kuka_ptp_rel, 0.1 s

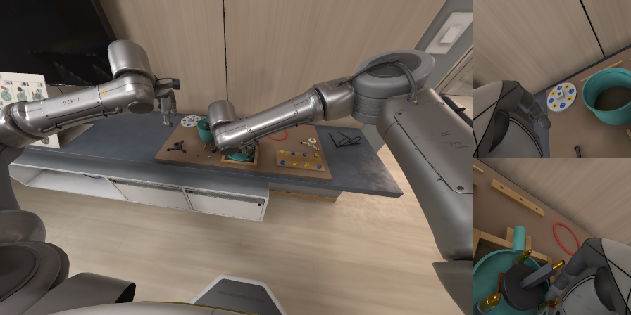R joints 101 23 -96 106 72 -99 130, 596 36 50, -5 -17 -98, 87 -49 4, 2, tips 16 37 134, 17 63 136, 7 48 68, -11 46 60. L joints 58 76 -42 131 60 -93 78, 596 319 169, 0 0 -100, -97 -26 0, 36, tips 13 -14 126, 16 -87 128, 7 -47 80, -11 -43 71. Torso joints 540. Base. Head 9 45. Camera 136 15 481, 69 11 -71, 15 -99 0

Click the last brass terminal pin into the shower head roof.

R: GRIP(4.0)
R: SET_thumb({thumb_x 0.0, thumb_y -1.2, thumb_z 0.9})
R: SET_index({index_x 0.0, index_y 2.3, index_z -0.1})
L: GRIP(36.5)
